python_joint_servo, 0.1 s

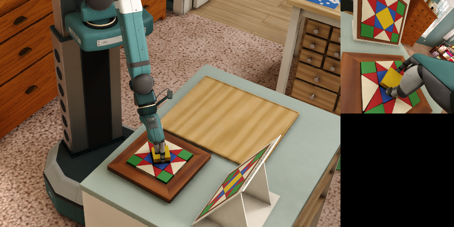R joints 9 44 105 -8 15, 657 -69 59, 7 15 -99, 93 -36 1, 34, tips 16 13 124, 15 80 126, 6 44 65. Torso joints 644. Base. Camera 1789 -756 1352, -64 41 -65, 51 86 4
arm.servo_j([0.155, 0.769, 1.835, -0.139, 0.267])
arm.gripper.move(0.034)
arm.move_thumb(0.016, 0.013, 0.124)
arm.move_index(0.015, 0.080, 0.126)
arm.move_middle(0.006, 0.044, 0.065)
torso.move(0.644)
base.move(0.000, 0.000, 0.000)

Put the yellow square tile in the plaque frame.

arm.servo_j([0.160, 0.775, 1.837, -0.157, 0.265])
arm.gripper.move(0.019)
arm.move_thumb(0.015, 0.018, 0.124)
arm.move_index(0.015, 0.074, 0.125)
arm.move_middle(0.006, 0.044, 0.066)
